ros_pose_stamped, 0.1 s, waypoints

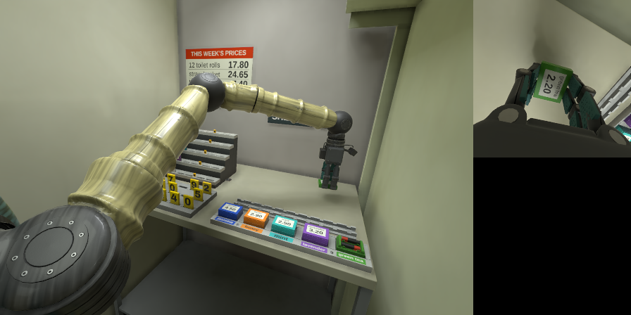R 441 -933 917, 0 0 -100, -86 51 0, 51. Camera -212 -368 1249, 92 -26 -30, -26 -96 4
pose: {position: {x: 0.4408, y: -0.9328, z: 0.9175}, orientation: {x: 0.493, y: -0.870, z: 0.000, w: 0.001}}
gripper: {position: 0.0510}

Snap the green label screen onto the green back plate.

pose: {position: {x: 0.4260, y: -0.9259, z: 0.9174}, orientation: {x: 0.563, y: -0.826, z: -0.002, w: 0.003}}
gripper: {position: 0.0413}
